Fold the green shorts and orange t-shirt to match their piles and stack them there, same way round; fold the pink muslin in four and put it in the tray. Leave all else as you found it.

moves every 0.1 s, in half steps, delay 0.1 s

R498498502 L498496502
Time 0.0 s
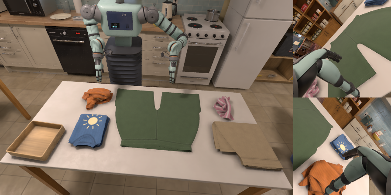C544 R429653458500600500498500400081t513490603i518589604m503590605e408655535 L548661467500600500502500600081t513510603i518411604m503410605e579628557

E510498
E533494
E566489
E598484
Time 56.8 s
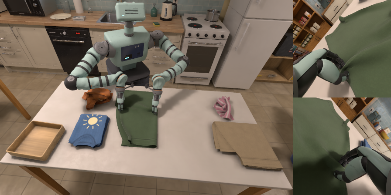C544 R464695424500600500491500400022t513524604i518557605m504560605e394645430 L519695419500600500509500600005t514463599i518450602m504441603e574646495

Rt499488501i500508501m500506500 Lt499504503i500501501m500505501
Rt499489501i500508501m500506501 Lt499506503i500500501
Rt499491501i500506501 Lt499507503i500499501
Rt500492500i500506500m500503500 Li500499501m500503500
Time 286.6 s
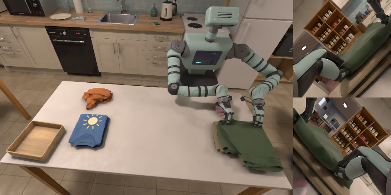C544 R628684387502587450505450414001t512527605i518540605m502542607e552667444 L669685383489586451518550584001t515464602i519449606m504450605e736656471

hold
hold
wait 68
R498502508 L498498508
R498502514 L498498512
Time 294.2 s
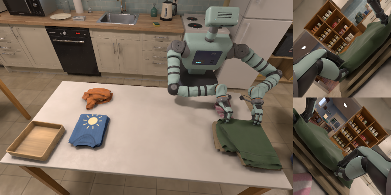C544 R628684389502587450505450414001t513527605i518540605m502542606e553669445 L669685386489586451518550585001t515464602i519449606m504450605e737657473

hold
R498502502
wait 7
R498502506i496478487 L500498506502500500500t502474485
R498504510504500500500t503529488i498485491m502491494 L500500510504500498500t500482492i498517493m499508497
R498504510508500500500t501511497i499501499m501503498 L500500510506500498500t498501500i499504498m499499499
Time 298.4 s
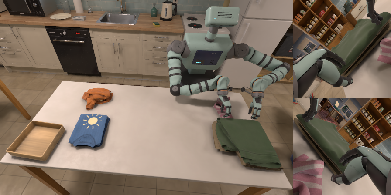C544 R629682403501597474506474404037t513514605i518564605m503564605e558674449 L671682400494597475521526594036t512485605i518436606m503436606e742642473

R490452514e506490492 L500452514
R484446512e498480486 L502446512
R478446507500498500500e492476482 L502446508
R470448503500496500500e486482486 L504448504500502500500
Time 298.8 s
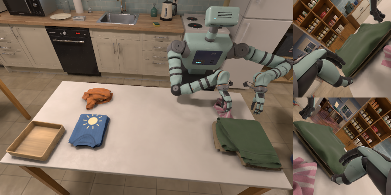C544 R626671405502596474507474404037t513515605i518564605m503564605e558671447 L672671402494596474521526594036t512485605i518436606m503436606e743634474

R462450501500494500500e480488493 L504450500500504500500
R452452497500494500500e472490495 L506452498500506500500
R442458496500494500500e462490495 L506458500
R438464494500494500500e454488495 L506462498500504500500
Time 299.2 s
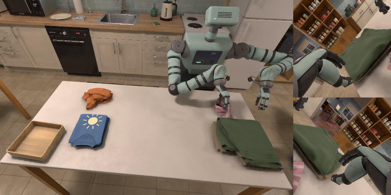C544 R616661404503597474511474404037t513515605i518564605m503564605e552669446 L673662401493597475524526594036t512485605i518436606m503436606e745627475

R438470490500496500500 L508468494500504500500
R446478487500496502500 L506476494
R456484489 L504484496500502500500
R470488495500498500500 L502490498
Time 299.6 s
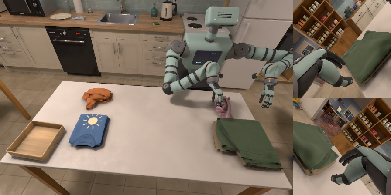C544 R604657401504597474515474405037t513515605i518564605m503564605e542667446 L675657400492597475526526593036t512485605i518436606m503436606e745624476

hold
hold
hold
R498498502
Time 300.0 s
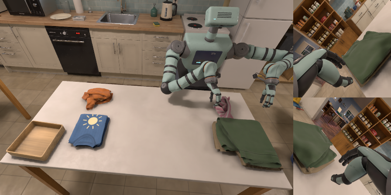C544 R603656401504597474515474405037t513515605i518564605m503564605e541667446 L675657400492597475526526593036t512485605i518436606m503436606e745624476

R490502500502496504500e482490500
R476506497506488508500e456474499
R458508493510482512500e432460500
R440506492514478512500e414444506
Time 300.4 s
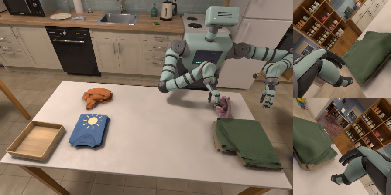C544 R598658400500598479524479405037t513515605i518564605m503564605e532662446 L675657400492597475526526593036t512485605i518436606m503436606e745624476

R428500492516476512500e400428517
R416488496516476508500e395414529
R410474500516478502500e395408541
R412460504512482498500e407406550
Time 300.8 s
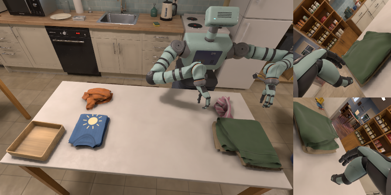C544 R580657399497599490542492409037t513515605i518564605m503564605e509644452 L675657400492597475526526593036t512485605i518436606m503436606e745624476

R418452506508488494500e424412558 L500496502
R432450506504492490500e442426558
R448454505500494490500e461442547
R466466505e477466531
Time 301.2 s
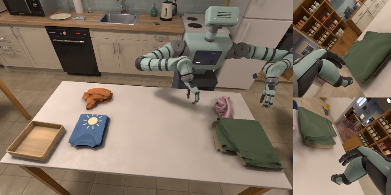C544 R566647400503600492548492413037t513515605i518564605m503564605e495627465 L675656400492597475526526593036t512485605i518436606m503436606e745623476

R484484502500500498500e490486512
hold
hold
hold
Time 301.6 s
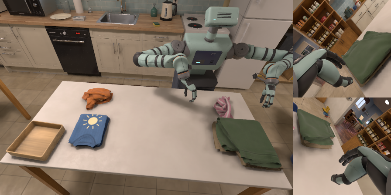C544 R564645400504600493548492413037t513515605i518564605m503564605e494625466 L675657399492597475526526593036t512485605i518436606m503436606e745624476

hold
R500496504
hold
R502498502
hold
